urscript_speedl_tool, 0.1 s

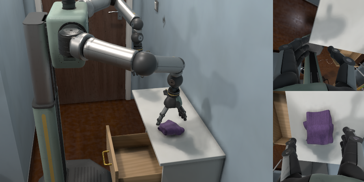R 204 909 1304, 0 100 0, 90 0 44, 126, tips 0 -76 145, 23 74 147, 0 74 146, -23 74 147. L 42 865 1735, 9 98 -19, 44 -21 -88, 52, tips 0 36 145, 23 -34 146, 0 -34 147, -23 -34 147. Base. Camera 1805, 1 50 87, 100 -3 0

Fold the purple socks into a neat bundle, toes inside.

speedl(in_tool([0.002, 0.002, 0.033, 0.00, 0.00, 0.00]), a=5) # right
rq_move(0) # right
set_thumb([0.000, 0.000, 0.000]) # right
set_index([0.000, 0.000, 0.000]) # right
set_middle([0.000, 0.000, 0.000]) # right
set_ring([0.000, 0.000, 0.000]) # right
speedl(in_tool([0.000, 0.000, 0.000, 0.00, 0.00, 0.00]), a=5) # left
rq_move(148) # left
set_thumb([0.000, 0.000, 0.000]) # left
set_index([0.000, 0.000, 0.000]) # left
set_middle([0.000, 0.000, 0.000]) # left
set_ring([0.000, 0.000, 0.000]) # left
set_base([0.000, 0.000, 0.00])
